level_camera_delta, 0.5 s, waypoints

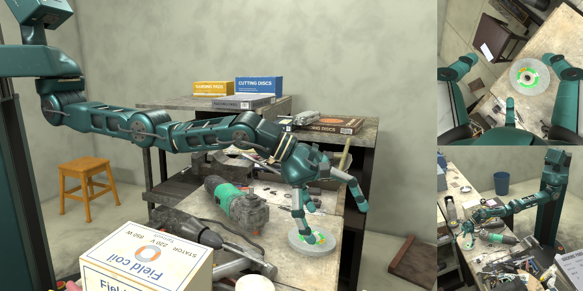R 217 297 526, 44 89 -14, -84 47 29, 124, tips 0 -70 153, 61 35 153, -61 35 152. Camera 368, -1 26 97, 100 2 0

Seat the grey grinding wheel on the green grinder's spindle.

R499539503499501500501t500500500i500500500m500500501
